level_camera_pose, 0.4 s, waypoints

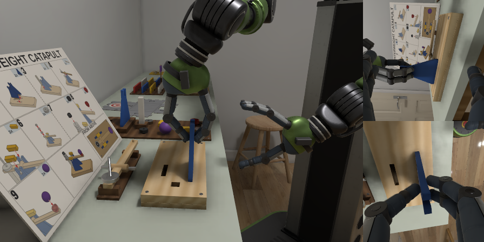R 22 199 522, 11 99 -1, 99 -11 -7, 7, tips 0 -13 145, 12 12 147, -12 12 147. L 152 231 595, -100 4 7, 4 100 0, 126, tips 0 75 145, 12 -74 147, -12 -74 147. Base. Camera 1069, 0 31 95, 100 0 0
R505550380511599499599489493007t500500500i500500500m500500500 L538558399400504507504600500126t500500500i500500500m500500500 B500500500

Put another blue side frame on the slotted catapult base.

R505550380511599499599489493017t500495500i500505500m500505500
